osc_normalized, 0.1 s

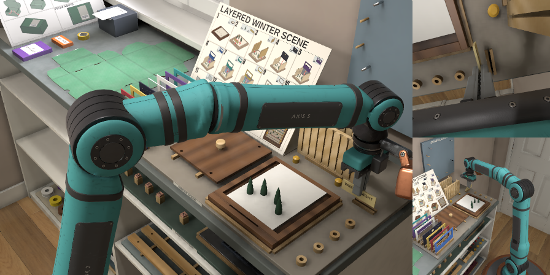R 745 -56 73, 1 0 -100, 96 29 1, 2. Base. Camera 61 -754 875, 33 74 -58, 91 -40 -1

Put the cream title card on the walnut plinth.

[-0.129, 0.032, 0.043, 0.001, -0.015, -0.001, 0.99, 0.000, 0.000, 0.000]
